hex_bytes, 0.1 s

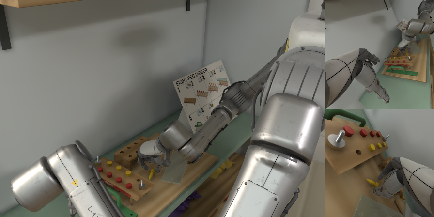R -28 720 975, 13 94 30, -93 0 38, 16, tips 15 28 134, 17 73 135, 7 47 80, -11 44 71. L -205 540 644, 6 93 35, 12 35 -93, 104, tips 9 10 133, 25 -112 135, 7 -113 135, -11 -113 131. Camera 759, 1 44 90, 100 -2 0

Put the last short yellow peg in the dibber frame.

7DD8048068008E87FBDAC8008008008008008008008008008008008007FD8057FF800800800000800800800800800800800800800800800800
